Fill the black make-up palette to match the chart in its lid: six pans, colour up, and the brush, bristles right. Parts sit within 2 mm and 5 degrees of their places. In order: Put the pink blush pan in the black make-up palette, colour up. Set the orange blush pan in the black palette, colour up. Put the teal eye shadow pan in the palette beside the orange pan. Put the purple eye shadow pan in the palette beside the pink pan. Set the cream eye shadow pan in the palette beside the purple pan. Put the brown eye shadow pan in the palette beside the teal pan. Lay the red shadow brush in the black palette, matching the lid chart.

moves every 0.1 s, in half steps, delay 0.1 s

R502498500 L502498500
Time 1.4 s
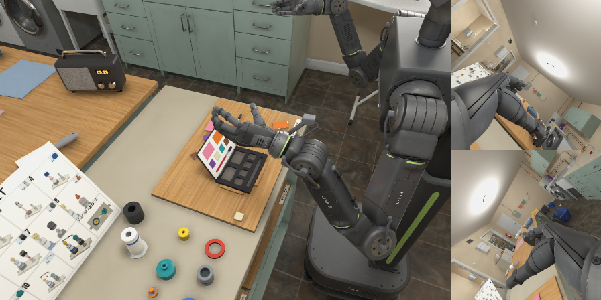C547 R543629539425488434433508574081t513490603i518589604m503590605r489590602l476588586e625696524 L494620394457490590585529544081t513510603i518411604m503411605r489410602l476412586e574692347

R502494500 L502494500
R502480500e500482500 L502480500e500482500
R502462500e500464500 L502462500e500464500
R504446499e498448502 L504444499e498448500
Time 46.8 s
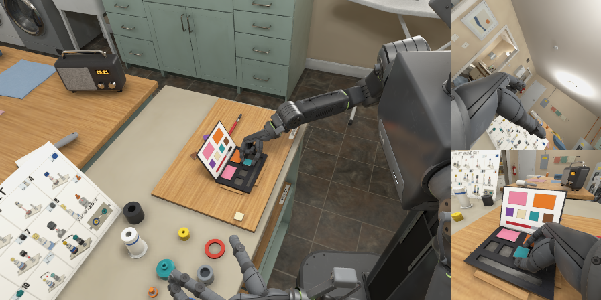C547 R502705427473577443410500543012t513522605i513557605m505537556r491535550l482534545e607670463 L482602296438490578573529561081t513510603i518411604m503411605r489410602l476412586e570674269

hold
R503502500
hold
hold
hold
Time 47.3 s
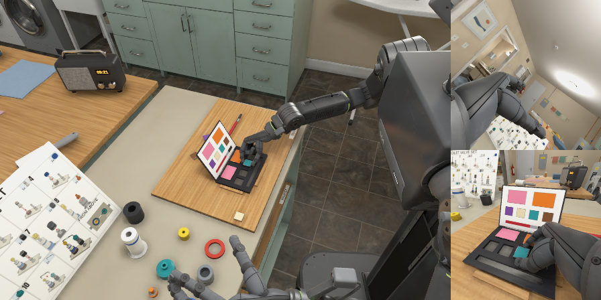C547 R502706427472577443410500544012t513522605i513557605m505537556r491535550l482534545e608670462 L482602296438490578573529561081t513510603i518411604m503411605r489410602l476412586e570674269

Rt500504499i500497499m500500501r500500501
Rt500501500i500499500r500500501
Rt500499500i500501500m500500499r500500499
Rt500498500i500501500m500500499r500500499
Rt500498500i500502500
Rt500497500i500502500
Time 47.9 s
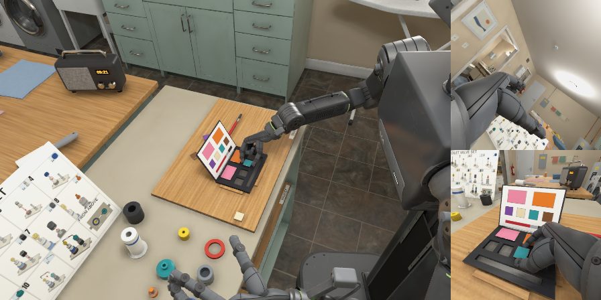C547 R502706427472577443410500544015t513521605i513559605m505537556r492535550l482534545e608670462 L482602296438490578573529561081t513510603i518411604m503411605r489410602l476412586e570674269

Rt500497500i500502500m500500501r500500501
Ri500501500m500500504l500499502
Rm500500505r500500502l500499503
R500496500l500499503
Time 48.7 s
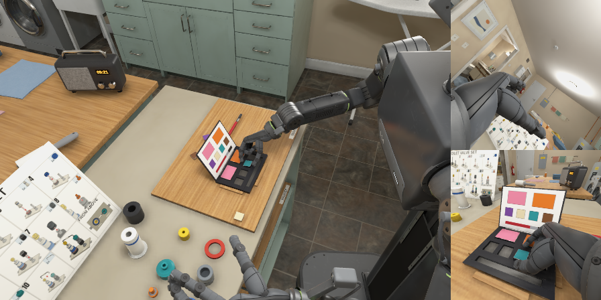C547 R501705427472577443410500544018t513518605i513561605m506537562r492535553l482533550e606670463 L482602296438490578573529561081t513510603i518411604m503411605r489410602l476412586e570674269

R499484508t500499500
R516474508r500500501
R529466509
R526472506r500499501
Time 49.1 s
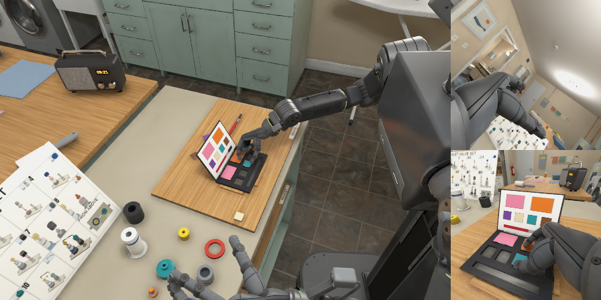C547 R501702429472577443410500544019t513517605i513561605m506537562r492535554l482533550e608668465 L482602296438490578573529561081t513510603i518411604m503411605r489410602l476412586e570674269

hold
hold
hold
hold
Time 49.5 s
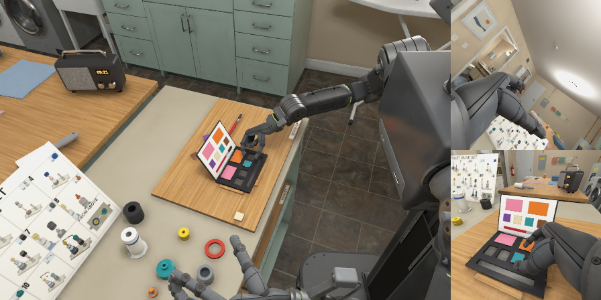C547 R503699429472577443410500544019t513517605i513561605m506537562r492534555l482533550e609667466 L482602296438490578573529561081t513510603i518411604m503411605r489410602l476412586e570674269

hold
R498490526498504501500t500496500i500505500e500484517
R492482555498512501500
R485476594498526501500
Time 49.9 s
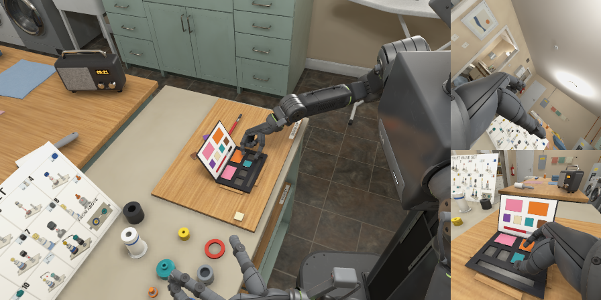C547 R503699431471577443411500545022t513515605i513563606m506537562r492534555l482533550e609665468 L482602296438490578573529561081t513510603i518411604m503411605r489410602l476412586e570674269

R479474620498542501500i500501500
R475472638497554502500
R467474641498562504500
R440486623498566504500
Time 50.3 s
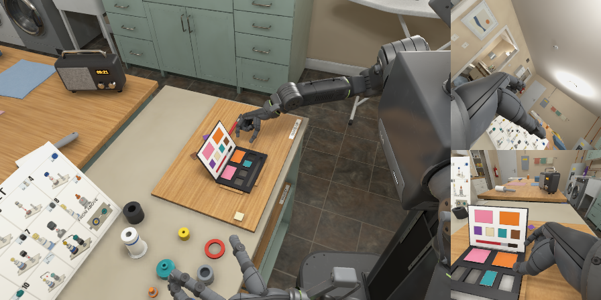C547 R499694451458576450424500565025t513513605i513566606m506537562r492534555l482533550e610666467 L482602296438490578573529561081t513510603i518411604m503411605r489410602l476412586e570674269

R410502595498566504500
R388520552498562504500e377572415
R382532512498554504500e367562405
R401538484500540503500
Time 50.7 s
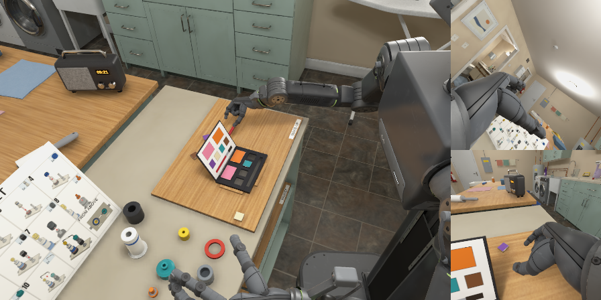C547 R484695467441574467452501588025t513513605i513566606m506537562r492534555l482533550e593677455 L482602297438491578573529561081t513510603i518411604m503411605r489410602l476412586e570674269

R429536472501524502500
R462524478
R484512487501506502500
hold
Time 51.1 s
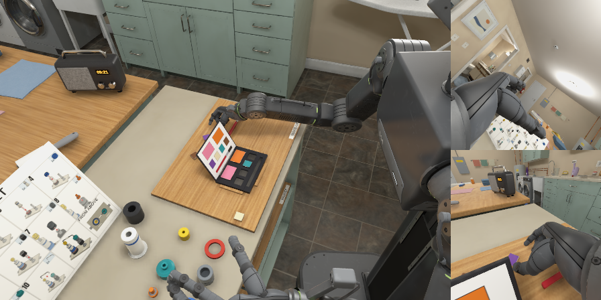C547 R472701464437574476464500593025t513513605i513566606m506537562r492534555l482533550e583681446 L482602296438490578573529561081t513510603i518411604m503411605r489410602l476412586e570674269

hold
hold
hold
R495508496500502500500t500503500i500498500
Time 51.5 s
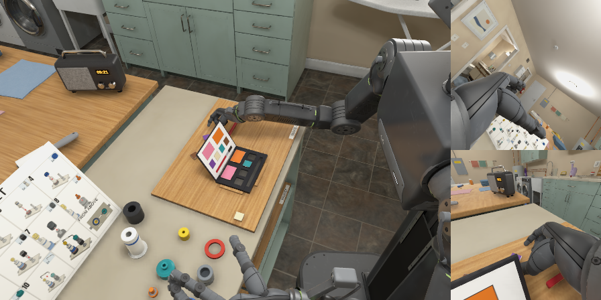C547 R471701464436573476465500594025t513513605i513566606m506537562r492534555l482533550e582681445 L482602296438490578573529561081t513510603i518411604m503411605r489410602l476412586e570674269

R488518494500506500500t500507499i500493499m500500499r500500499l501500499
R483528493500508500500t500502500i500498500m500499500r500500501l501500500
R483532493500508500500t500506499i500494499m500500499r500500499l500500499
R488530494t500498500i500501500m500500501r500500501l500500501
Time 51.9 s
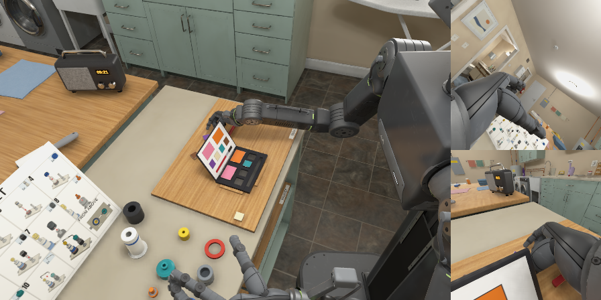C547 R468705463436573478469500595019t513518604i513561605m506537562r492534555l482533550e579682442 L482602296438490578573529561081t513510603i518411604m503411605r489410602l476412586e570674269

R492524496i500501500
R499516498
R500508500
hold
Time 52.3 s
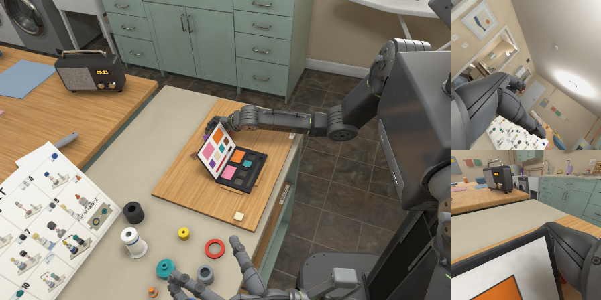C547 R467709463435573479470500595021t513516604i513562605m506537562r492534556l482533550e578682440 L482602296438490578573529561081t513510603i518411604m503411605r489410602l476412586e570674269

hold
Rt499500500
Rt500505500i500496500
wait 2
Rt499504500i499495500
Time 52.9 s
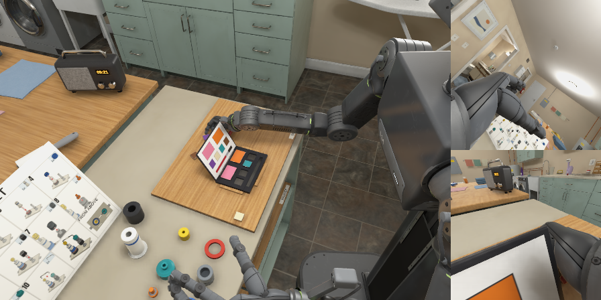C547 R467709463435573479470500595017t513520604i513561605m506537562r492534556l482533550e578682440 L482602296438490578573529561081t513510603i518411604m503411605r489410602l476412586e570674269

R502502499t499504500
Ri500494500
R502504499500500500500t500504500i500493499
Rt500499500i500494499
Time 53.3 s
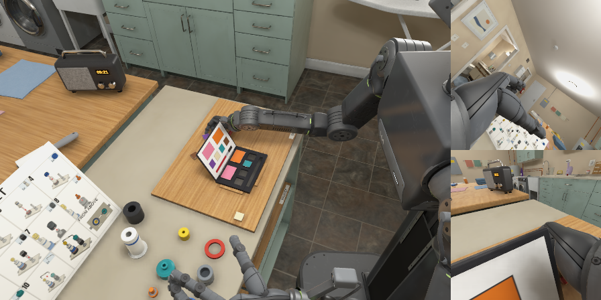C547 R467708463435573480470500595013t513523604i513560606m506537562r492534556l482533550e578682440 L482602296438490578573529561081t513510603i518411604m503411605r489410602l476412586e570674269

Rt500504499i501493498m500500499r500500499l500500499
Rt500508498i501489497m500500497r500500497l500500498
Rt500509498
R502502499m500500497l501500498
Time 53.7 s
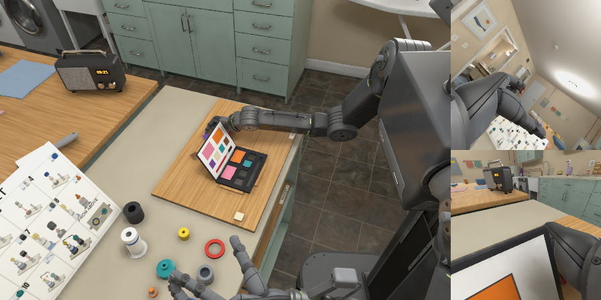C547 R467709463435573480470500595011t513523604i513558605m506537561r492534554l482533549e578682440 L482602296438490578573529561081t513510603i518411604m503411605r489410602l476412586e570674269

Rm500500497r500500498l501500498
Rr500500498
hold
Rm500500497r500500498l500500498
R503500500
R502484503
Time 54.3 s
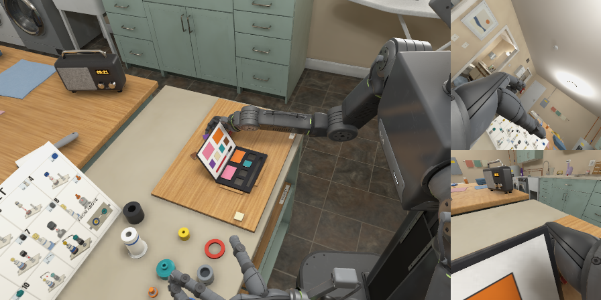C547 R467709463435573479470500595011t513523604i513558605m506537555r492534550l482533546e578682440 L482602296438490578573529561081t513510603i518411604m503411605r489410602l476412586e570674269

R509466509500496500500m500500498r500500498l500500498
R533452523500488500500t500507498i501492498m500501498r500501498
R564450528500480500500t500505499i501495499m500501500r500501499l500501499e568480569
R597464510500472500500t500504499m500500502r500501500e603478574
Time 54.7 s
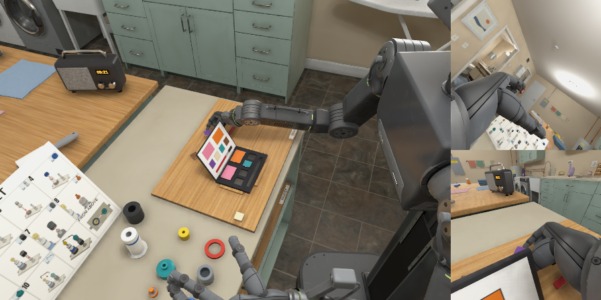C547 R472703465437574476465500594012t513523604i512557605m506538553r492534548l482533544e583681446 L482602296439490578573529561081t513510603i518411604m503411605r489410602l476412586e570674269

R618478480500468500500t500506498r500501501l500501501e628474564
R630492455500464500500t500507498i501494499
R631496442500460500500t500508498i501493499
R630498435498458501500i501491498m500500499r499500499
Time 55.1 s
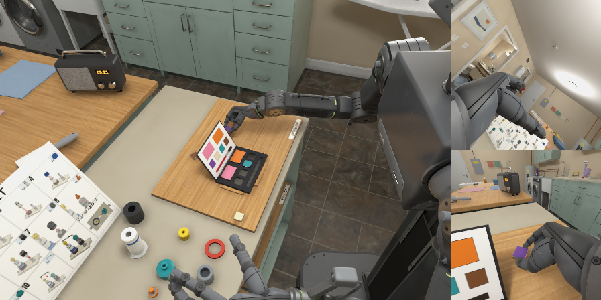C547 R492700460442574465448499585012t512523604i513558605m506537555r492535549l482534545e605676455 L482602296439490578573529561081t513510603i518411604m503411605r489410602l476412586e570674269

R620500428497458500500t501509498i501490498r499501499l500500499
R592500408497458500500m500500498r500501498
R553500387497458500500l500501498e538470520
R506500373500458500500e485496513
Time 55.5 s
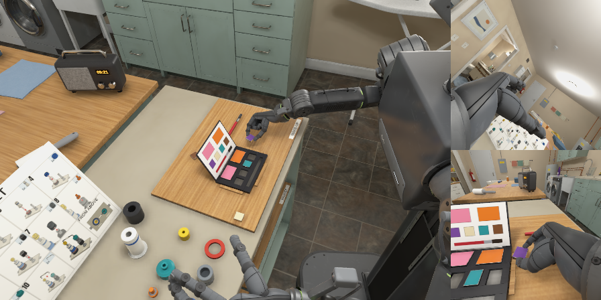C547 R509700445452574452429500570011t512523604i512557605m506537554r492536548l482535544e621668459 L483602296438490578573529561081t513510603i518411604m503411605r489410602l476412586e570674269

R470500367500460500500e443516509
R447498369500462500500
R440498373498464501500
R443504384498468501500
